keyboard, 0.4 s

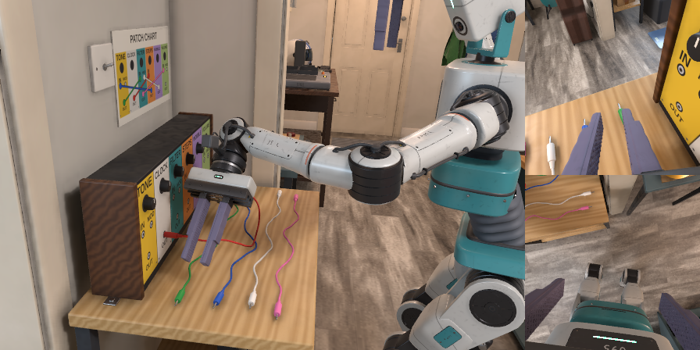R 319 72 1178, 0 100 0, 47 0 88, 128. L -103 426 701, -24 70 -68, -94 0 34, 27. Camera 499, 1 35 94, 100 -4 0

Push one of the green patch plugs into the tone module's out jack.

L> f5 s13 q4
